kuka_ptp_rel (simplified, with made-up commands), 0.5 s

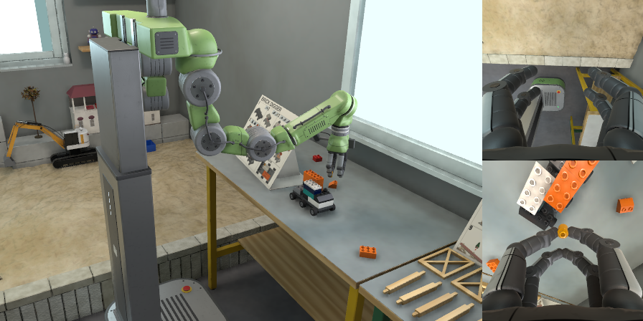R joints 15 8 57 54 107 163 54, 547 -320 138, 2 0 -100, 80 61 1, 9, tips 18 -12 146, 18 14 146, -18 4 145, -18 -6 145. L joints 80 21 72 21 118 151 -142, 169 711 205, 0 0 -100, 100 2 0, 72, tips 18 44 147, 18 -44 146, -18 -43 147, -18 43 147. Torso joints 692. Base. Camera -450 -1380 798, 46 79 -40, 87 -49 2

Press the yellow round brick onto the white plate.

R: PTP_REL {A1 2.03, A2 -17.51, A3 13.67, A4 2.88, A5 1.95, A6 -1.88, A7 -18.36}
R: GRIP(0.0)
L: PTP_REL {A1 -0.22, A2 -0.05, A3 0.01, A4 0.05, A5 -0.12, A6 0.02, A7 0.17}
L: GRIP(71.8)
